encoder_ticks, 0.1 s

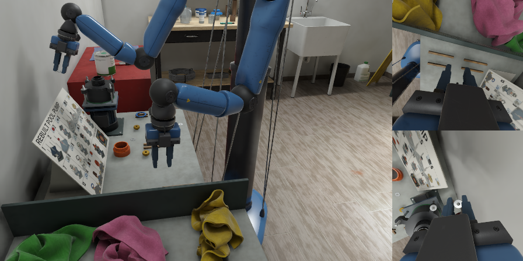R joints 30 23 110 8 -111 -79, 538 -447 333, 38 -6 -92, 74 -58 34, 22. L joints -6 8 106 0 -110 68, 492 175 192, 8 -1 -100, 88 -47 7, 32. Torso joints 768. Base. Camera 900 779 724, -58 -64 -50, -75 67 1
2394,2305,3303,2144,780,1145,22,1982,2144,3253,2046,800,2821,32,768,0,0,2048

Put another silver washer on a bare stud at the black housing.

2397,2300,3310,2148,783,1145,18,1981,2142,3256,2045,799,2822,32,768,-10,5,1992
